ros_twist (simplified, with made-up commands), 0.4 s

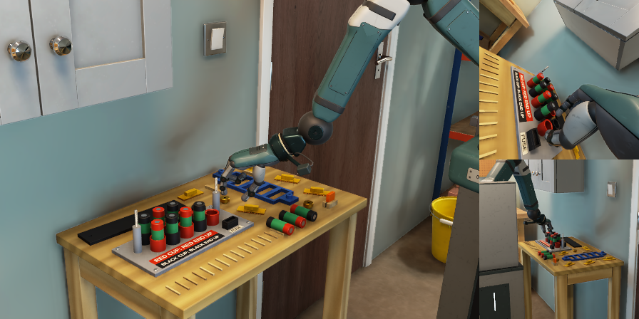R 408 -474 102, 10 -32 -94, 65 -69 30, 19, tips 15 23 124, 15 71 125, 6 44 73. Base. Camera 1281 301 628, -70 -62 -35, -66 75 2

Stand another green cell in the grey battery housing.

twist: {linear: {x: -0.100, y: 0.114, z: 0.001}, angular: {x: -0.82, y: 0.73, z: 0.71}}
gripper: {position: 0.020}
thumb: {thumb_x: 0.000, thumb_y: 0.000, thumb_z: 0.000}
index: {index_x: 0.000, index_y: 0.000, index_z: 0.000}
middle: {middle_x: 0.000, middle_y: 0.000, middle_z: 0.000}
cmd_vel: {linear: {x: 0.000, y: 0.000}, angular: {z: 0.000}}
